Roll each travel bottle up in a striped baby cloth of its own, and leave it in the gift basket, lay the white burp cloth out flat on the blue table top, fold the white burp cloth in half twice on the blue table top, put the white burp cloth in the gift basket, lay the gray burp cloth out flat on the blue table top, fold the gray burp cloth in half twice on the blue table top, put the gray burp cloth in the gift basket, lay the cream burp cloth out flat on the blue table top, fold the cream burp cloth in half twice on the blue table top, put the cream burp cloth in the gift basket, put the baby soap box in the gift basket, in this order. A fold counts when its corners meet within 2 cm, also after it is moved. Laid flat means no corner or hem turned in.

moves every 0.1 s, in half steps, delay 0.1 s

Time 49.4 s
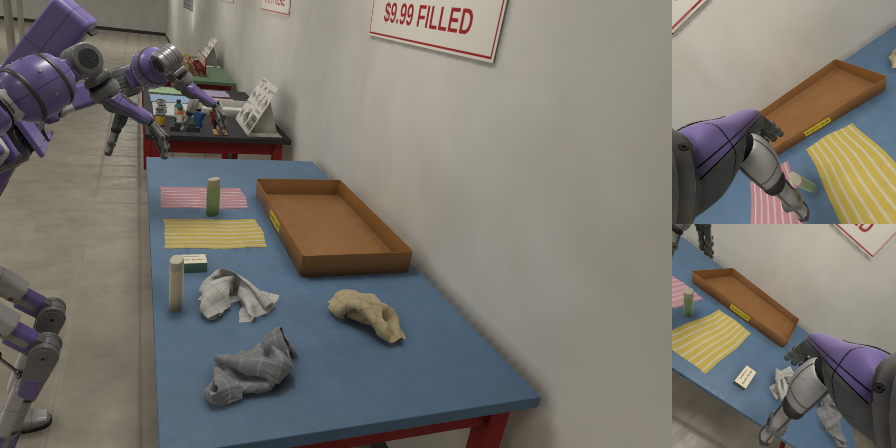C521 R398583547500600500592500538096t515488623i521606624m504606625r487607622e339570481 L411590648500600500408500462096t515512623i521394624m504394625r487393622e337569688

hold
E503510
E512534
E522564
E528583
E527581
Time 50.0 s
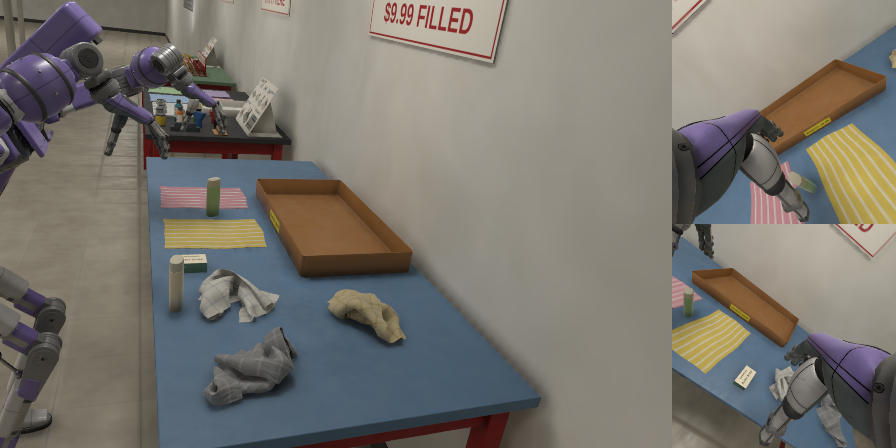C521 R398583547500600500592500538096t515488623i521606624m504606625r487607622e339570481 L411590648500600500408500462096t515512623i521394624m504394625r487393622e337569688

E519557
hold
hold
hold
hold
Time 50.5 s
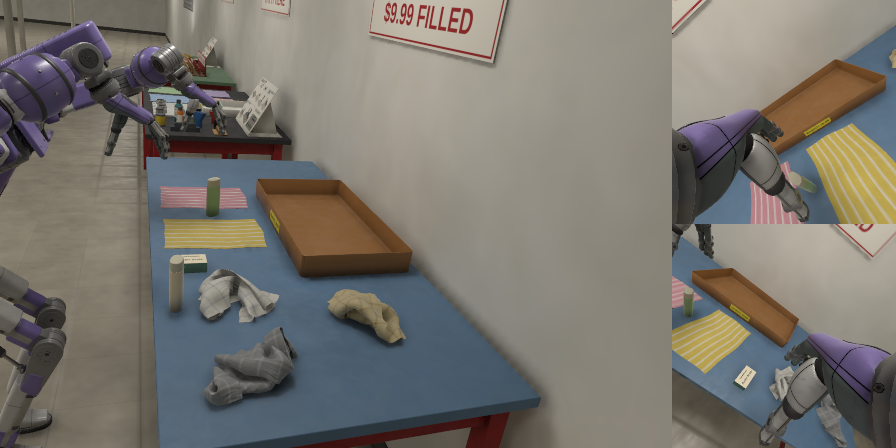C521 R398583547500600500592500538096t515488623i521606624m504606625r487607622e339570481 L411590648500600500408500462096t515512623i521394624m504394625r487393622e337569688

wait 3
B500503500
B500510500
B500518500
B500525499
B500530499
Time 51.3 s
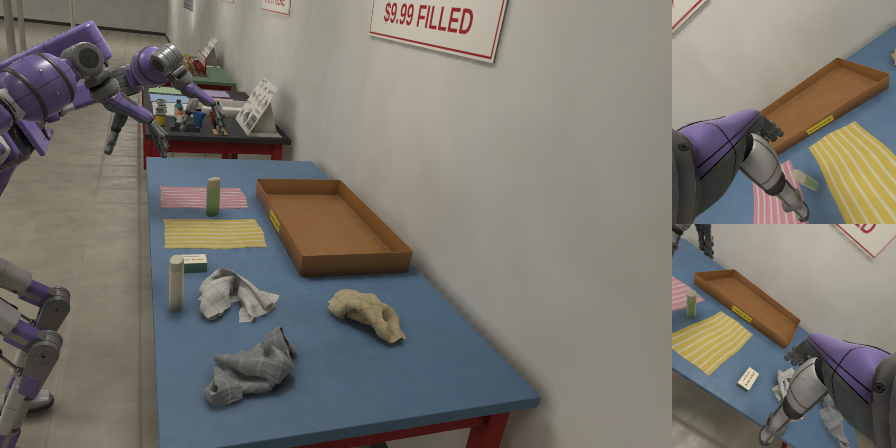C521 R395583553500600500593500538096t515488623i521606624m504606625r487607622e337570487 L408590654500600500408500462096t515512623i521394624m504394625r487393622e334569694

B500533499
B500533499
B500532499
B500529499
B500524500
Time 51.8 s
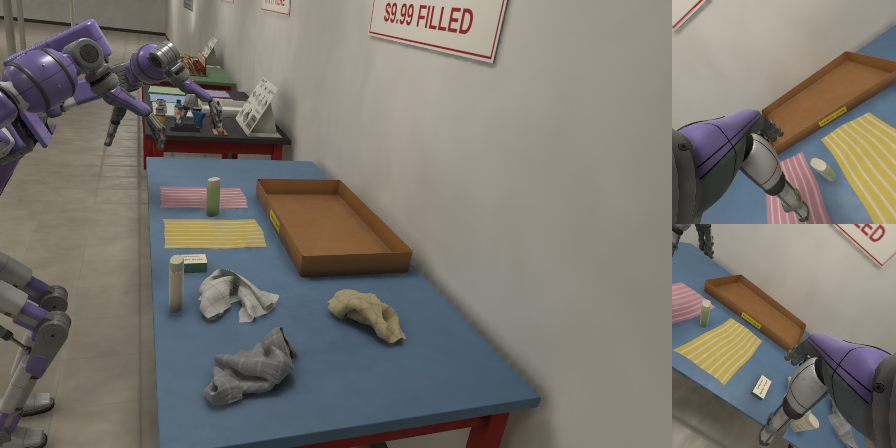C521 R388583569500600500593500538096t515488623i521606624m504606625r487607622e330570503 L401590671500600500407500462096t515512623i521394624m504394625r487393622e328569709

B500518500
B500510500
hold
hold
hold
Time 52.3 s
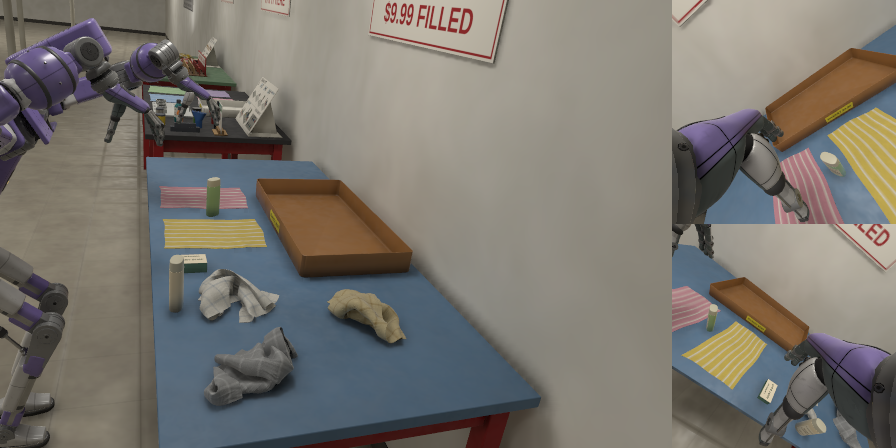C521 R387583572500600500593500538096t515488623i521606624m504606625r487607622e328570507 L400590674500600500407500462096t515512623i521394624m504394625r487393622e326569714

hold
hold
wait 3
R499500502
R500502506504502502500
R501502513509502504500
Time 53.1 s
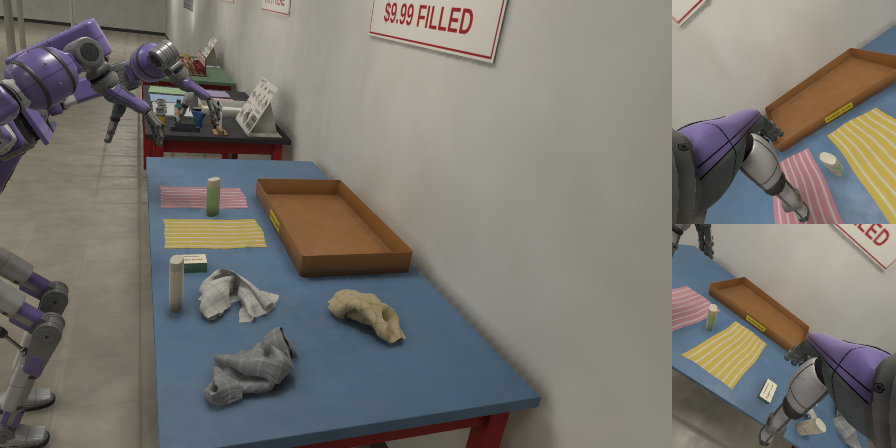C521 R387583573500600500593500537096t515488623i521606624m504606625r487607622e328570507 L400590674500600500407500462096t515512623i521394624m504394625r487393622e326569714

R500504522515504506500
R499504530520506508500
R498504538526508511500
R497504544531510513500e517518500
R495504550536512517500e519520501
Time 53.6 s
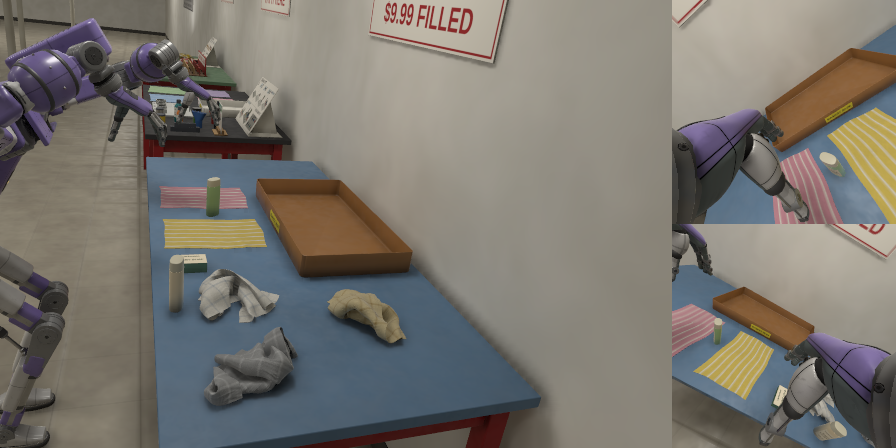C521 R386584581493598518595501533096t515488623i521606624m504606625r487607622e330572508 L400590674500600500407500462096t515512623i521394624m504394625r487393622e326569714

R494502556540514523500e519520501
R493498560545516527500e519522501
R490494561549518533500e519524501
R489488560551520538500e519526501
R489484560554520543500e519530501
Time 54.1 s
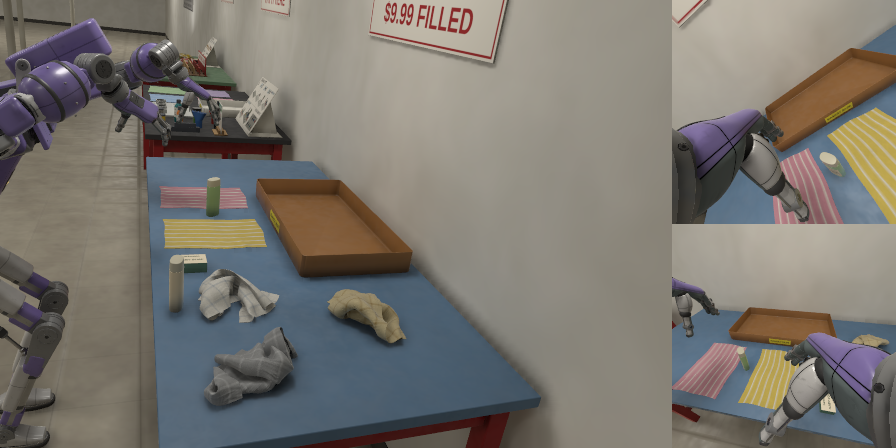C521 R383582599475576560597516520096t515488623i521606624m504606625r487607622e335577508 L400590674500600500407500462096t515512623i521394624m504394625r487393622e326569714

R491480559559522552500e517534500
R494474552560526559500e515538500
R497468544561526568500e514536502
R502462538562526575500e514542502
R508460529564526582500
